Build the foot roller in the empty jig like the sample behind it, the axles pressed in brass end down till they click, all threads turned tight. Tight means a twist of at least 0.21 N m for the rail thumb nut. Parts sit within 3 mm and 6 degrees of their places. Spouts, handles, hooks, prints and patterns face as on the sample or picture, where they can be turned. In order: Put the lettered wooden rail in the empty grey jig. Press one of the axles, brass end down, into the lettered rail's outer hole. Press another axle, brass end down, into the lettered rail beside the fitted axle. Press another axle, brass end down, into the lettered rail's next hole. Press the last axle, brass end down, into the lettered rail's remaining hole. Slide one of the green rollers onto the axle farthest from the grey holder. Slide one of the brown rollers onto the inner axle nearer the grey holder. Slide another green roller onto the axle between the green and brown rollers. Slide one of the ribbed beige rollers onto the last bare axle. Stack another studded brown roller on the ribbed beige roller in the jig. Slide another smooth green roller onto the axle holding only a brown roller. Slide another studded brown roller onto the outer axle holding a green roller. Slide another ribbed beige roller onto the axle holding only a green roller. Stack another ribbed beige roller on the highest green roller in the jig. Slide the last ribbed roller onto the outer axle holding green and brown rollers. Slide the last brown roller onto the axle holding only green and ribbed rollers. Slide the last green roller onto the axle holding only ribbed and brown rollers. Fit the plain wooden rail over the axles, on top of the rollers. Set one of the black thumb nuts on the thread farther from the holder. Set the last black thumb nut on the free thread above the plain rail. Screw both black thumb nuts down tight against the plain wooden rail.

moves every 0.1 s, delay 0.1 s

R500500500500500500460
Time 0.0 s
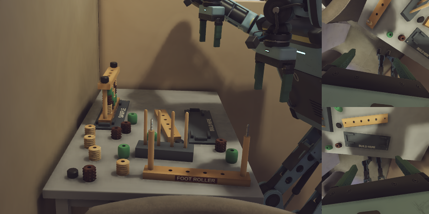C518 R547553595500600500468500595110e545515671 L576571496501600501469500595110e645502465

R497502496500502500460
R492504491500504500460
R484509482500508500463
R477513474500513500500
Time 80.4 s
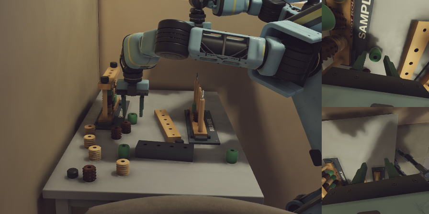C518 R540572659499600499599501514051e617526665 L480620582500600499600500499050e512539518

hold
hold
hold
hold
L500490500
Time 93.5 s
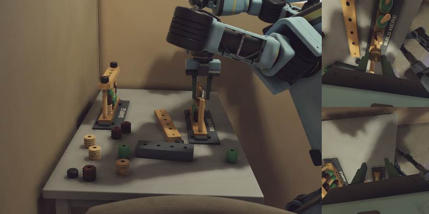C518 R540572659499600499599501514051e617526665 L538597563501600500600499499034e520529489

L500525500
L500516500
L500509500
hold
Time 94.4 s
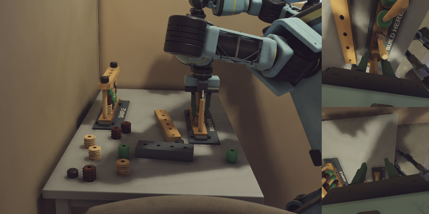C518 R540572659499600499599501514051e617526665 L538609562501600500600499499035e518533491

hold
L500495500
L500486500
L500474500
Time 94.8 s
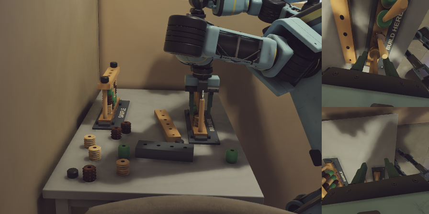C518 R540573659499600499599501514051e617526665 L538608563501600500600499499047e518533491

L500461500
L500455500e507486494
L500458500e505490495
L495464499
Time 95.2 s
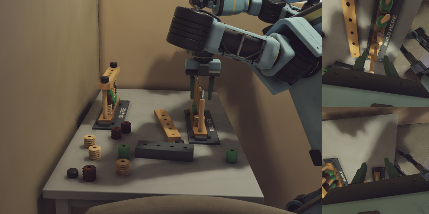C518 R540572659499600499599501514051e617526665 L538592563501600500600499499047e521528488

L487469497
L476477494499500500503
L464485492
L456496491500500500500
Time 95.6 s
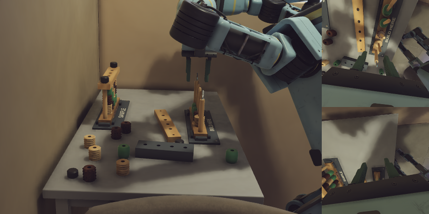C518 R540572659499600499599501514051e617526665 L532579561501600500600499499050e523526485

L452508489
L452518489
L454524490
L456529490
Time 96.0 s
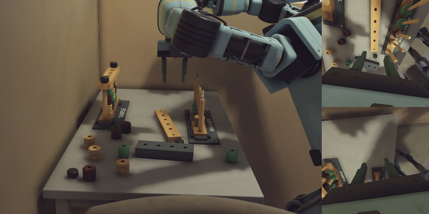C518 R540572659499600499599501514051e617526665 L512581557501600500600499499050e523530481

L457532491e496514501
L458534491
L460534491
L460534491
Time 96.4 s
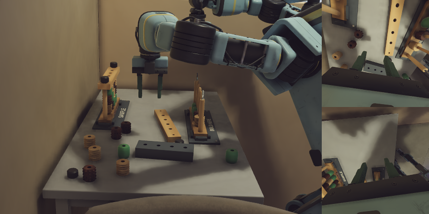C518 R540573659499600499599501514051e617526665 L493594553502600500600498499050e522536482

L460535492
L463531493
L468524494
L477516495
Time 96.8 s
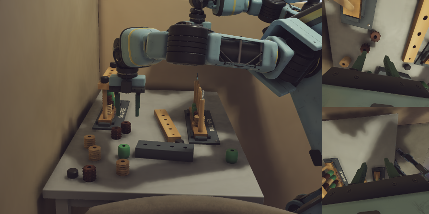C518 R540572659499600499599501514051e617526665 L476609549501600500600499499050e518538487

L486509497
L492505499
hold
hold
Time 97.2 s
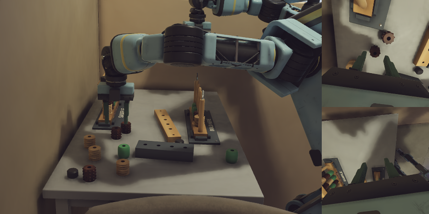C518 R540572659499600499599501514051e617526665 L469614547501600500600499499050e517539491

hold
hold
hold
L500506500
L500512500
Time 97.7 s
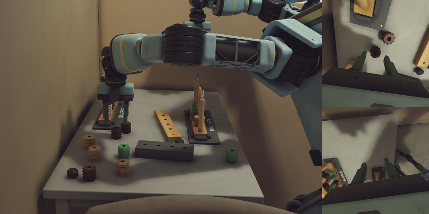C518 R540572659499600499599501514051e617526665 L469614547501600500600499499050e517539491

L500514499
L500512500
L501508500
hold
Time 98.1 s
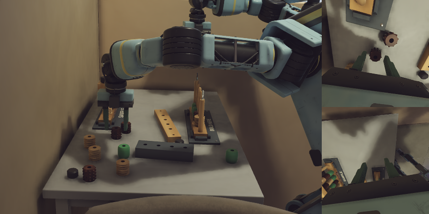C518 R540572659499600499599501514051e617526665 L469620547501600500600499499050e516541492

hold
L500500500500500500472
hold
hold
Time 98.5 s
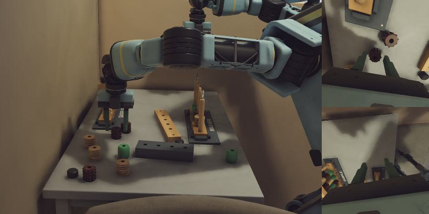C518 R540572659499600499599501514051e617526665 L469620547501600500600499499041e516541492

hold
hold
hold
L500491500
L501482500
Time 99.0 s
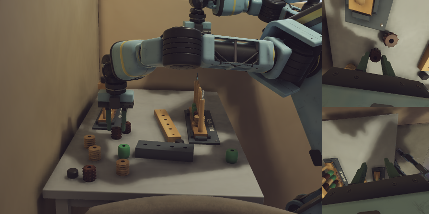C518 R540572659499600499599501514051e617526665 L469619547501600499600499499035e516541492

L509472502
L518466504
L527463506e507494486
L533465507
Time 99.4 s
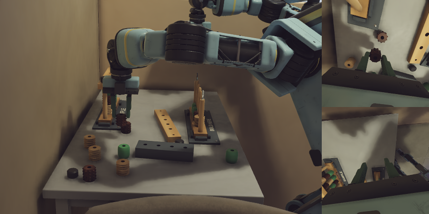C518 R540572659499600499599501514051e617526665 L475606548500600500600500499035e518537488

L536468508
L538469509
L540472509
L543475510
